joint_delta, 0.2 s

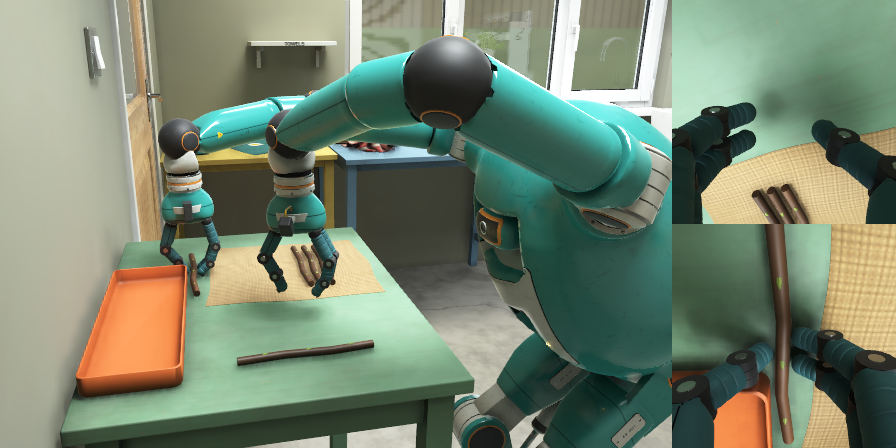R joints 126 41 -93 49 -73 86 29, 674 -143 818, -3 -1 -100, -100 -7 3, 13, tips 0 -17 146, 12 14 147, -12 13 147. L joints 146 50 -108 97 -62 71 45, 505 55 852, -3 1 -100, 93 -37 -3, 41, tips 0 30 145, 12 -29 147, -12 -29 146. Torso joints 324. Base. Camera 623 912 1220, -19 -93 -30, -98 20 0

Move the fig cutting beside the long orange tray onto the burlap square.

R500498499498501503498487t500517492i500489495m500489495 L489550508523477519328501t500500500i500500500m500500500 T498 B500500500
